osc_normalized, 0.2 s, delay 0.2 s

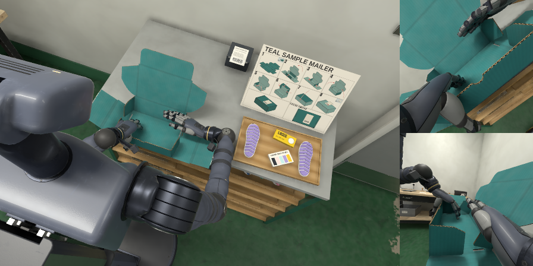R 426 -99 870, -33 64 -69, 41 76 51, 30, tips 55 104 75, 27 144 97, 4 153 102, -17 145 98, -40 123 85. L 367 70 834, 5 0 -100, -99 10 -5, 96, tips 16 8 123, 21 -106 124, 4 -106 125, -13 -107 121, -28 -104 102. Base. Camera -39 -268 1856, 46 7 -88, 32 -94 10

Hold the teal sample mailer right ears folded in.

[-0.028, -0.015, -0.082, 0.005, -0.190, 0.061, 0.37, 0.000, 0.000, 0.000, 0.000, 0.000, 0.000, 0.000, 0.000, 0.000, 0.000, 0.000, 0.000, 0.000, 0.000, 0.000, 0.000, 0.000, 0.000, 0.000, 0.000, 0.000, -0.76, 0.000, 0.000, 0.000, 0.000, 0.000, 0.000, 0.000, 0.000, 0.000, 0.000, 0.000, 0.000, 0.000, 0.000, 0.000, 0.000, 0.000, 0.000]
